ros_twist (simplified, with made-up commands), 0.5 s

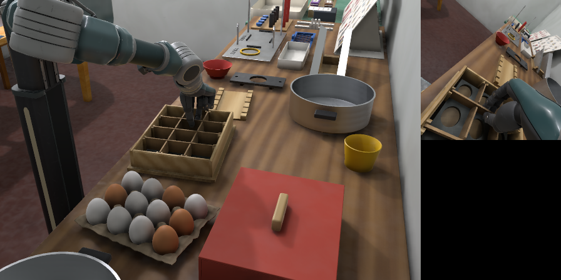R 400 -37 51, 0 0 -100, -2 100 0, 0, tips 15 38 124, 25 52 126, 6 53 125, -10 43 56, -22 42 51. Base. Camera 747 -964 566, -27 82 -50, 95 31 0

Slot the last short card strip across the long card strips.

twist: {linear: {x: -0.001, y: 0.001, z: 0.008}, angular: {x: 0.00, y: 0.00, z: 0.00}}
gripper: {position: 0.012}
thumb: {thumb_x: 0.000, thumb_y: -0.020, thumb_z: 0.001}
index: {index_x: 0.000, index_y: 0.021, index_z: 0.001}
middle: {middle_x: 0.000, middle_y: 0.019, middle_z: 0.001}
ring: {ring_x: 0.000, ring_y: -0.003, ring_z: 0.002}
little: {little_x: 0.000, little_y: 0.000, little_z: 0.000}
cmd_vel: {linear: {x: 0.000, y: 0.000}, angular: {z: 0.000}}
